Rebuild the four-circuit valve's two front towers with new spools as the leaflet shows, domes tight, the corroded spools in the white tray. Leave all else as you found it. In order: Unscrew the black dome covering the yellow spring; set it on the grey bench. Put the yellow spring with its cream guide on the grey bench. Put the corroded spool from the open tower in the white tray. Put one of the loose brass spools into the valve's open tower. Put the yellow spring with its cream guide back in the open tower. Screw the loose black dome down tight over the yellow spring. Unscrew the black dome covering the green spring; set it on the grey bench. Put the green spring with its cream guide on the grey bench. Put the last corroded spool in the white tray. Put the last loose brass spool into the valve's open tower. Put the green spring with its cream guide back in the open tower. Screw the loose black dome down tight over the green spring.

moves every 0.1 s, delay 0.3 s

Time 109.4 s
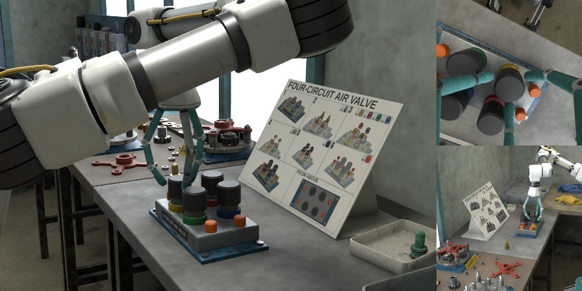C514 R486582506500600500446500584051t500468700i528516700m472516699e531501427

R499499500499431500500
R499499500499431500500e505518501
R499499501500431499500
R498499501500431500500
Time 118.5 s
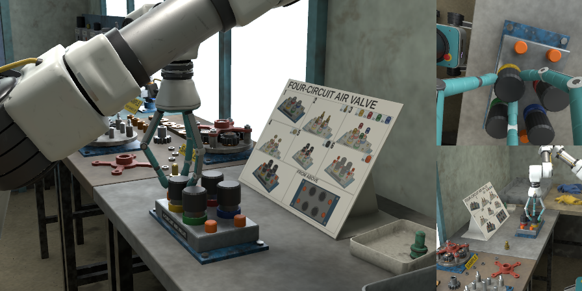C514 R486582506500600500599500517038t500475698i524509699m481517699e522484427

R499498501500511500500i456493483m529468483
R499498501500508500500t501529490i453493482m532469482
Ri452493481m533468481
Rt501530489i451494481m533467481
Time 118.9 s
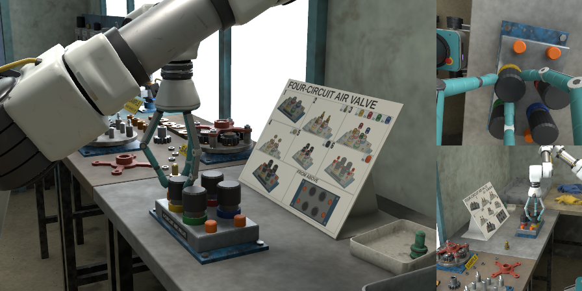C514 R486582506500600500600500507038t500476698i525509699m478512699e522483426

Ri451495481
Rt501529490i451496481m532467481
R500499501500504500500t501529490i450496481
R500499501500509500500
R500499500500513500500t501529489i450496480m534466480
R500498499500512499500
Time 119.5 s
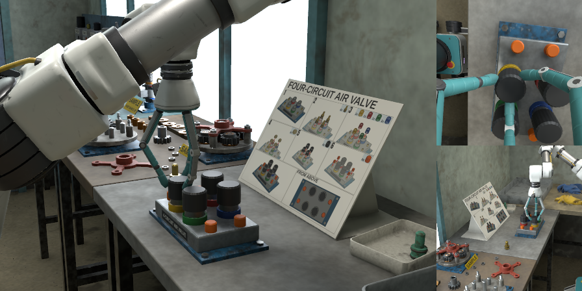C514 R486582506500600500600500504038t500476698i525509699m478513699e522483427

Rt501529490i451499481m535464480
Rt501530489i448498478m538461477
Rt501531489i447499478m538460477
Rt501530489i447500478m537459477
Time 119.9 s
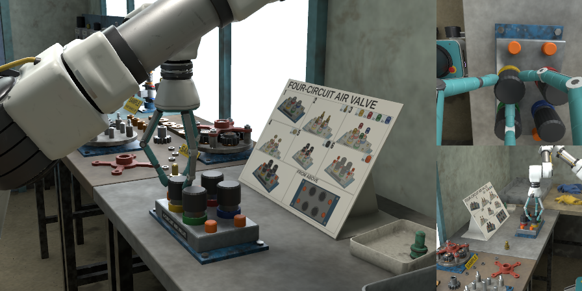C514 R485582507500600500600500494037t500477697i523507698m477516699e521482427

Rt501530489i447501478
Rt500516496i471500492m522482492
Rt500501500i500500501m500500501
Rt500499500i501500500m499500500
Rt500499500i500501500m498500500
Rt500499499i500503499m497500499
Rt500499500m497501500
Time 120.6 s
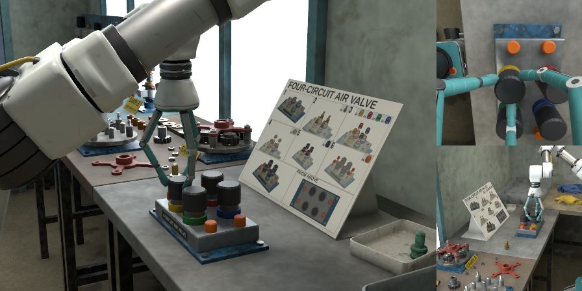C514 R486582507500600500600500493040t500475698i525506699m477517700e521481426

Rt500498499i501503499
hold
Ri501501500
hold
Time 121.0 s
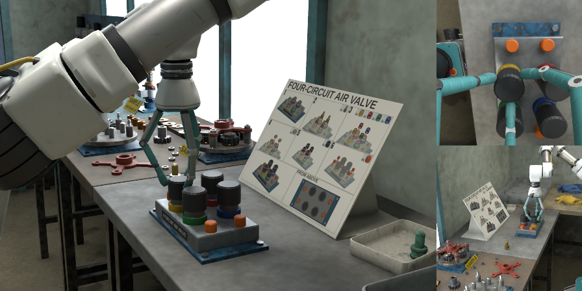C514 R486582506501600500600500491046t500472698i527509698m474517699e521481426

R498494501t500499501i502502501m499500500
R498483500500501500500t500498502i501504501e496493495
R500476497500506500500t500497502i501505501m498499500e495489489
R503476491500513500500e494487483
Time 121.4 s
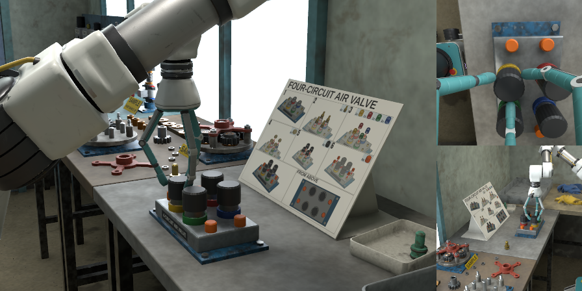C514 R486582506501600500600500491048t500471697i528511698m473518699e521481426

R506482485500518500500i500502500e496489478
R508488480500522500500t500499500e497492475
R510493478500523500500i500501500e498494473
R511497476500523500500e499496472
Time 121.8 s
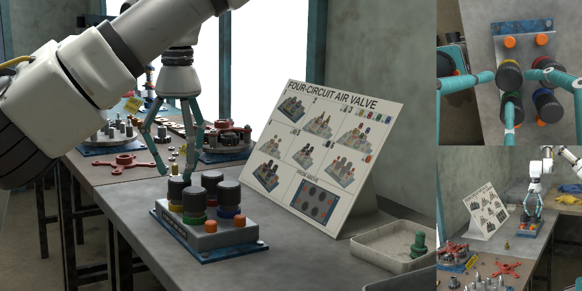C514 R487575504500600500598500480052t500468699i529515699m472517699e519477422

R511501476499523500500e499496473
R510505477499523500500
R508510481500521500500
R505517487500517500500
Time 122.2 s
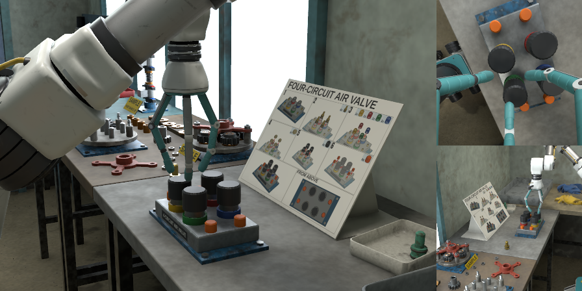C514 R491573496500600500589500454053t500467699i529516699m472517699e518475412

R502520493500511500500
R500519497
R499513500
R499507500500501500500
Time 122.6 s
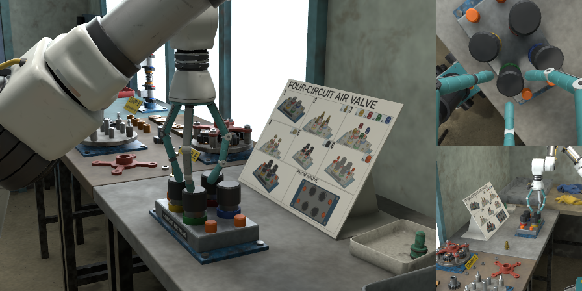C514 R494578491500600500577500437053t500467699i529516699m472517699e518475408

hold
hold
hold
Rt500502500i498499500m502499500
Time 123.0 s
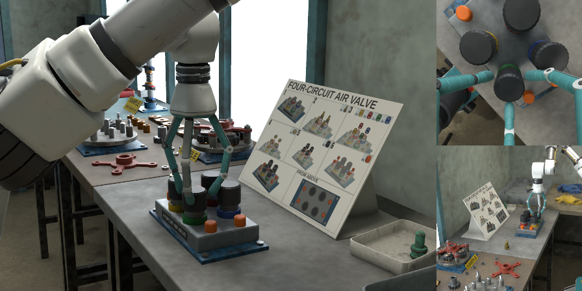C514 R494582490500600500576500435053t500467699i529516699m472517699e519476409

Rt500504500i496498500m504498500
Rt500504500i496498500
Rt500504500i496498500m504498500
Rt500504500i496498500m504498500
Rt500500501i499500500m499500500
Rt500513497i483490495m516490495
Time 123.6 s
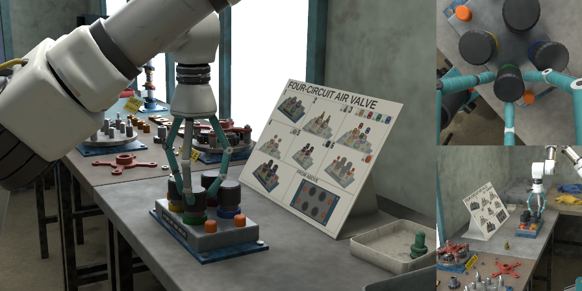C514 R494582490500600500576500435044t500471699i525514699m476515699e519476409

Rt500528490i466480486m534480486
R498499500500499499500t500538484i454473476m546474477
R498499500500493499500i455474477m544474478
R499499501500487500500t500535486i455473476
R499498500500482500500i455472476
R499498500500480500500i457470477m545475478e505507497
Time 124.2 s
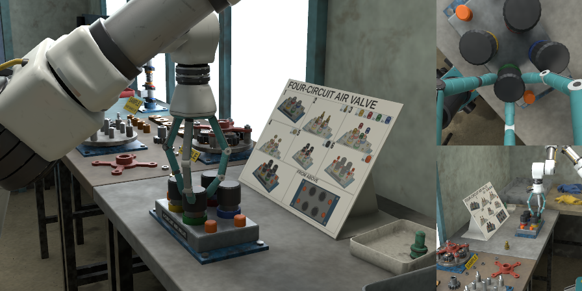C514 R494582490500600500577500437038t500475698i522514699m479513699e519476409

R499498500500480500500i459469477m547478477
R498498500500481500500i461467477m548480477
R499498500500481500500i462465477m549482477
R499498500500482500500i464462477m551484477
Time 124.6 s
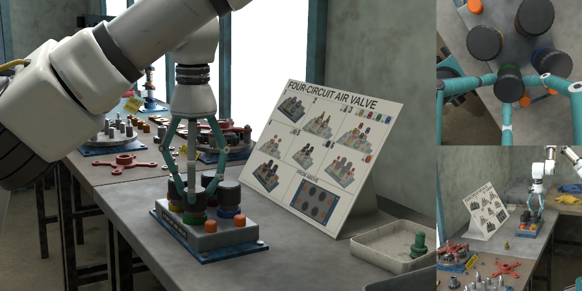C514 R494582491500600500589500454037t500475698i518517698m476509699e520478409

R499498499500487500500i466460478m552487477
R499498500500492500500
Ri466459477m552489477
hold
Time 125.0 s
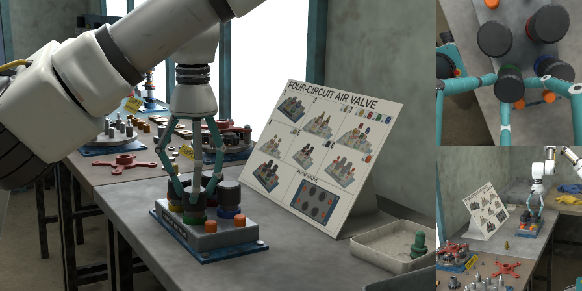C514 R494582491500600500596500472038t500475698i517518698m475507698e522480409

Ri466458477m552489477
hold
R499498501500495500500t499531489i468461480m547491481
R499498502500488500500t499528491i469465482m541490484
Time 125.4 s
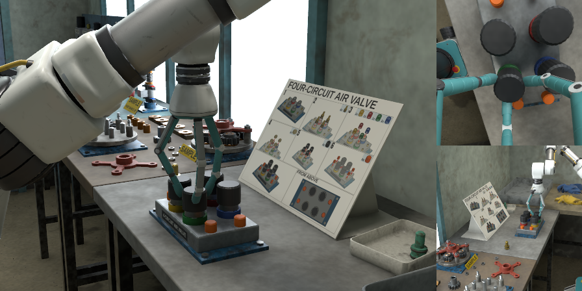C514 R494582490500600500597500474037t500475698i520516699m477510698e522481408

R499498504500478500500t500526491i466471483m533488486
R499498505501469500500t500525492i463477484m525485489e506510499
R499498506501458500500t500524493i462480485m521484490e508513498
R499498505501446500500t500523493i464480486m521484490e509516498
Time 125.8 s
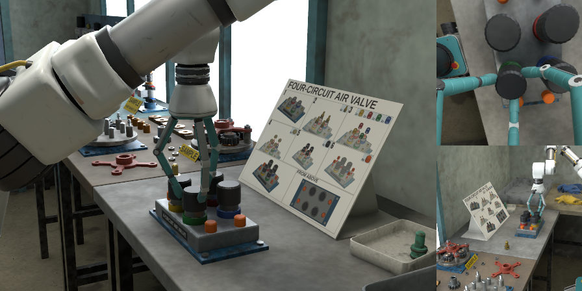C514 R494582489500600499599500485039t500475698i530508699m488517698e523482408

R498498505500438500500
R498498504500434500500t500522494m525486490
R497498503500432500500i469477487e512523497
R497498503500432500500
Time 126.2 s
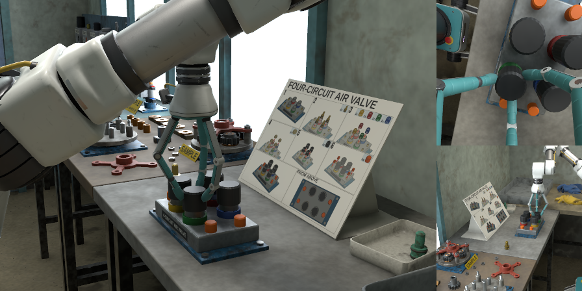C514 R494582490500600500592500540038t500475698i526512699m482514698e526486408

R496499502500431500500e510521497
R496498502500432500500i468477486e509520498
R496498501500431500500e508519499
R496499501500431500500e508519497
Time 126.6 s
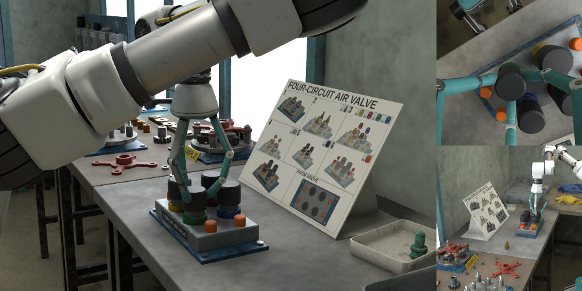C514 R494582490500600500537500593038t500475698i525512699m482514698e529493408

R496499500499431500500e509520498
R496499500499432500500e508520499
R496498499499432500500e507519499
R496498499500432500500t501521494i469478487m526487490e506517497
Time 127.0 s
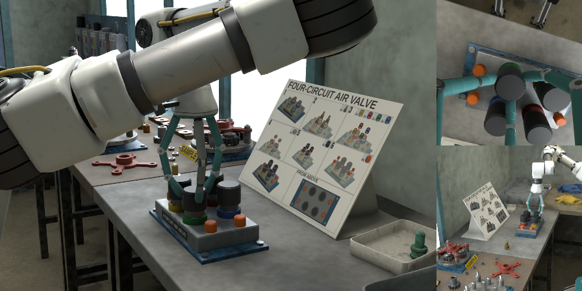C514 R494582491500600500460500592038t500475698i525513699m481513698e532499408

R497499498500431500500e505517498
R497499498499431500500t501522494i468478486m525487490
R498498498499432500500
R498498498499432500500e505517500
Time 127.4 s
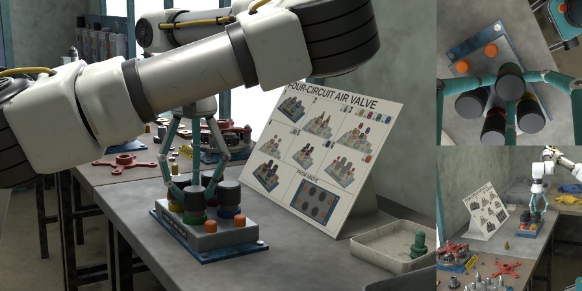C514 R494582491500600500407500536038t500474698i525513699m481513698e533504409

R499498498500432500500
R499499498500431500500
R500498498500431500500e503516500
R500498499500432499500
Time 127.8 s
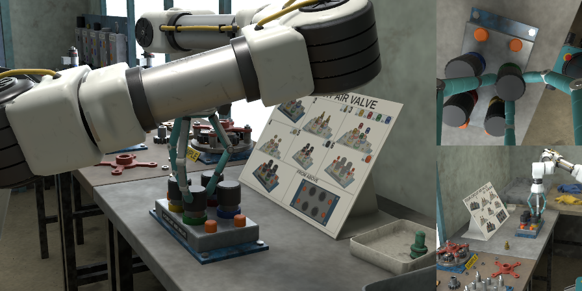C514 R493582491500600500408500460038t500474698i524513699m480513699e535510409

R500498499500432499500
R500498499500432499500e503515501
R501498500499432500500t501522493i469477486m525489490
R501498500499432500500
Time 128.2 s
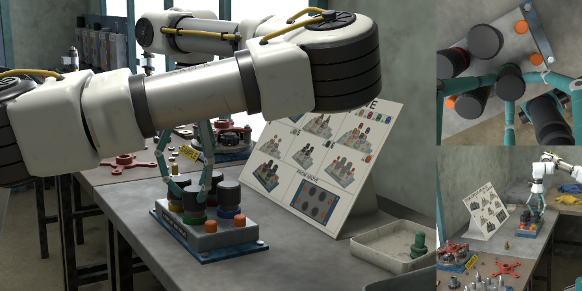C514 R493582491500600500464500407038t500474698i524514699m480512699e536515410

R501498501500443500500e502513500
R500498501500464499500
R500498501
hold
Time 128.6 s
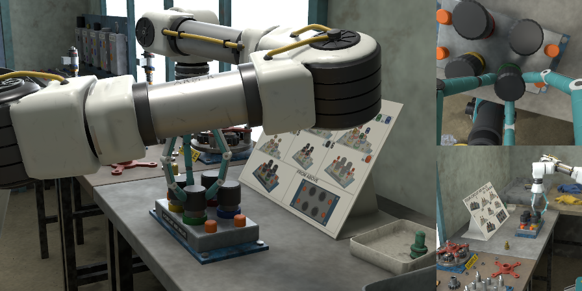C514 R493582490499600500538500408038t500474698i523514699m480512698e537520411

hold
hold
R500498501500501500500t501516496i477482491m519492494
R500498501500502500500t500506499i492494498m506497499
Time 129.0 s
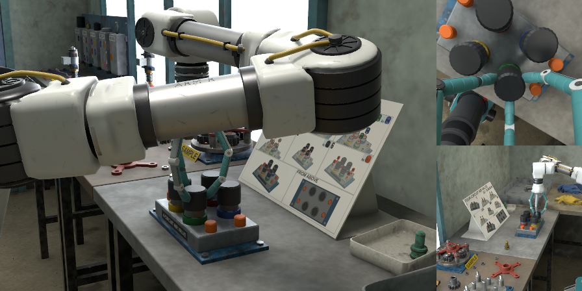C514 R493582490500600500551500414038t500474698i523514699m480512698e537520411

R500498501500504500500t500499500i501500500m499500500
R500499501500508500500t500499500i501501500m499501500
R500499501500526499500t500498500i501501500m499501500
R499499501500545499500t500498500i502501500m499501500e499491496
R499499501500559500500t500498500i502501500m498501500
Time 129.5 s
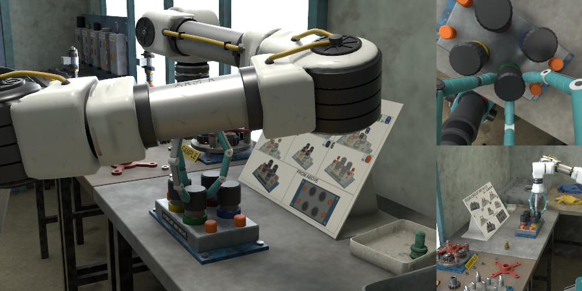C514 R493581490500600500549500413042t500473699i525514699m478513699e537520411

R498499501501565500500m498500499
R499499501500567500500t500500499e497486495
R498499500500568500500t500501500m500500499
R499498500500568500500t500499500i501500500m498501500
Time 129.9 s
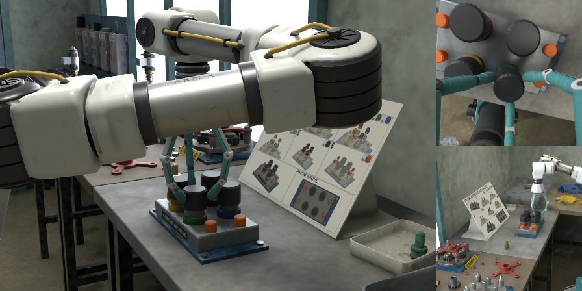C514 R494581490500600500500500400047t500470699i526515699m476515699e537517411

R498499500500568500500t500498501i501501500m497501501e497486494
R499499500500568500500
R499499501500568500500t500498501
R499499501500568500500i501500500e495485497
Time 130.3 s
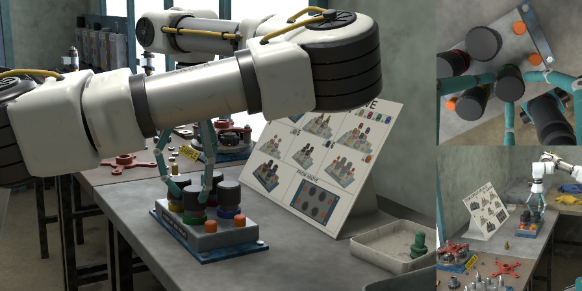C514 R494581491500600500429500429048t500470698i527516699m474516698e536512410

R499499501500568500500
R498499500500568500500
R498499500500568500500e495484495
R499499500500568500500
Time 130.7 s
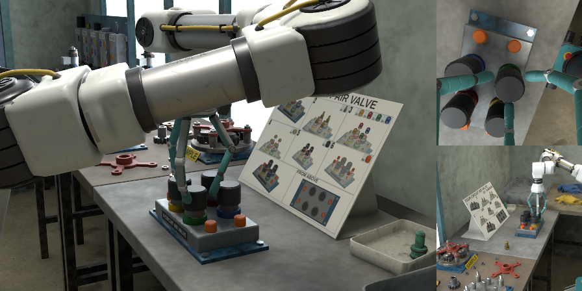C514 R494582491500600500400500500052t500467699i528516699m472516699e534506409

R499498500500568500500
R499498500500568500500
R498499500500568500500e494485497
R498499501500568500500
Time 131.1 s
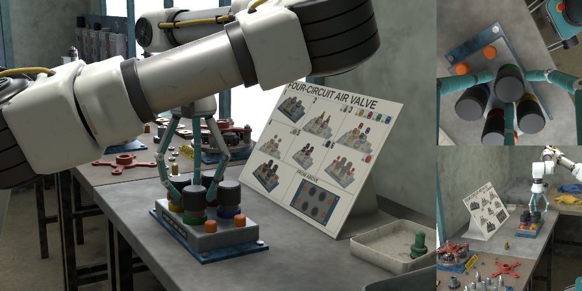C514 R494582491500600500430500571052t500467699i528516699m472516699e532501408

R498499501500568500500e492481497
R499499501500568500500
R499499500500568500500
R499499500500568500500e491482497
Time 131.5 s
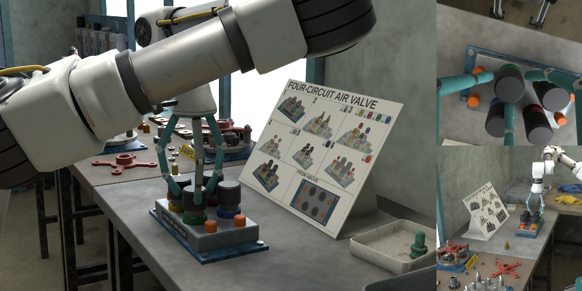C514 R494581491500600500501500600052t500467699i528516699m472516699e530495408

R499499500500568500500
R499499500500568500500
R499499500500568500500e489481498
R498499500500568500500
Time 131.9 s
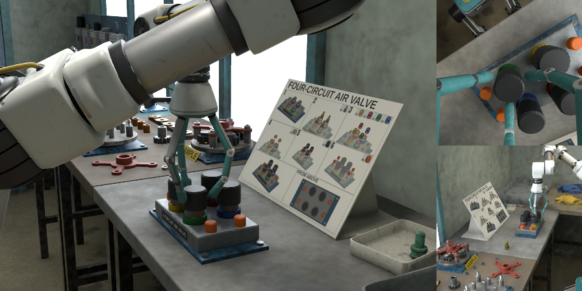C514 R494582490500600500572500569052t500467699i528516699m472516699e527488408

R498498501500568499500
R499498501500568499500e486479501
R499499501500564500500
R499499500500546500500
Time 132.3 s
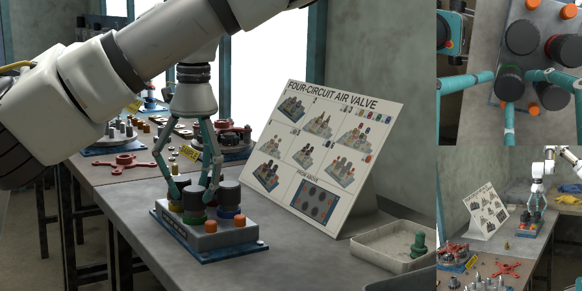C514 R494581490500600500600500497052t500467699i528516699m472516699e523481408

hold
hold
hold
hold
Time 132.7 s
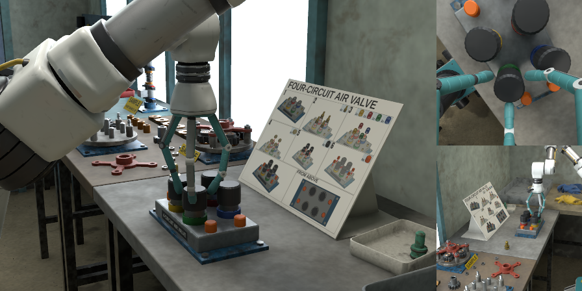C514 R494581491500600500577500437052t500467699i528516699m472516699e519476409

hold
Rt500505500i496498500m504498500
R498499500500498500500
R498499500500496500500t500505500m504498500
R499499500500492500500t500503500i497498500m503498500
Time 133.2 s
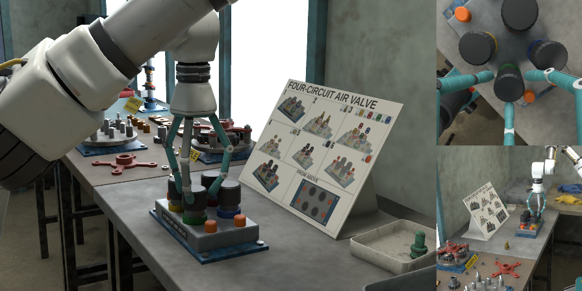C514 R494581490500600500575500434050t500468699i528516699m473516699e519476409

R499499501500475500500t500505499i494497499m506497499e506508498
R499499501500455500500t500511497i487492496m513492496
R499499501500441500500t500517495i480487493m521489493
R499499500500435499500e515523496
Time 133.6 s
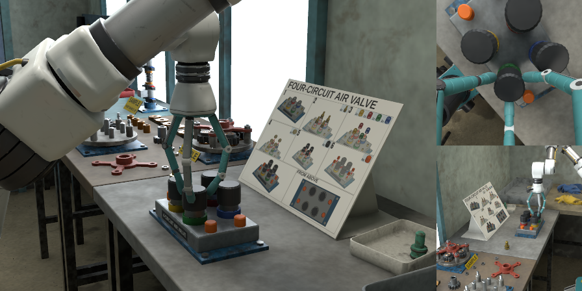C514 R494581490500600500582500442042t500473700i524515699m476513699e519477409

R499499500500433500500i482486494
R499498501500432500500i483486494e513522497
R499499501500432500500
R499499501500432500500
